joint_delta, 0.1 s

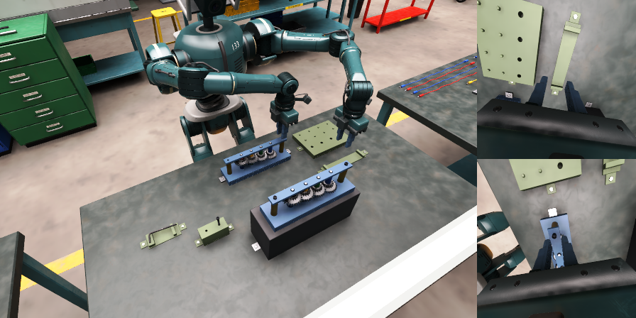R joints 106 -5 -106 84 -71 75 -6, 394 104 128, -1 -1 -100, 100 1 -1, 20. L joints 96 45 -100 81 -85 86 -56, 537 282 118, -1 1 -100, 100 -1 -1, 36. Torso joints 414. Base. Camera 1007 -358 779, -64 28 -72, 46 89 -6

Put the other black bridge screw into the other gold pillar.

R511569503530501515450500 L500499500499500500500500 B500500500
